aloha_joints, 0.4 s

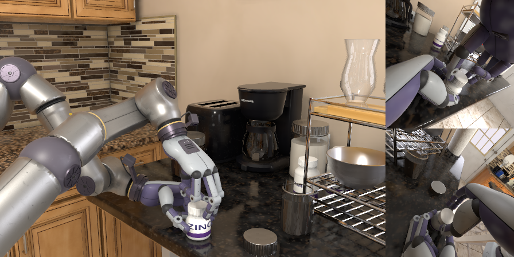R joints -44 69 34 -48 108 115, 572 34 73, 1 0 -100, 26 -97 0, 54, tips 17 15 137, 26 86 138, 5 87 138, -11 30 86. L joints -9 31 127 -33 -39 70, 571 44 29, 16 -89 -42, -98 -17 -1, 46, tips 16 -20 137, 25 -82 138, 6 -83 138, -11 -28 71. Camera 253 -624 413, 41 88 -23, 91 -42 0
[-0.155, 0.547, 2.210, -0.571, -0.686, 1.217, 0.44, 0.016, -0.020, 0.137, 0.025, -0.082, 0.138, 0.006, -0.083, 0.138, -0.011, -0.028, 0.071, -0.760, 1.212, 0.589, -0.837, 1.881, 2.001, 0.52, 0.017, 0.015, 0.137, 0.026, 0.086, 0.138, 0.005, 0.087, 0.138, -0.011, 0.030, 0.086]

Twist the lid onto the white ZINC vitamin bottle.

[-0.155, 0.549, 2.210, -0.569, -0.688, 1.214, 0.30, 0.017, -0.050, 0.130, 0.024, -0.066, 0.134, 0.005, -0.069, 0.133, -0.011, -0.028, 0.071, -0.767, 1.046, 0.943, -0.857, 1.644, 1.968, 0.51, 0.017, 0.016, 0.137, 0.026, 0.086, 0.138, 0.005, 0.087, 0.138, -0.011, 0.030, 0.088]
